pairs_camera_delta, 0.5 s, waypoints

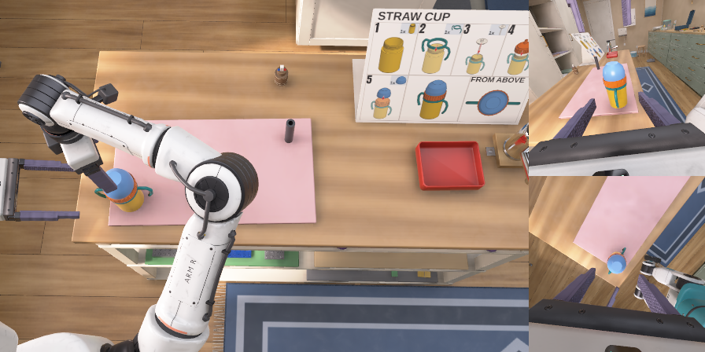R -325 -25 989, 0 34 94, 44 85 -31, 100. L -426 34 1126, 94 4 34, 8 94 -34, 100. Camera 1177, 0 -34 -94

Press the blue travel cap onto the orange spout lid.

done
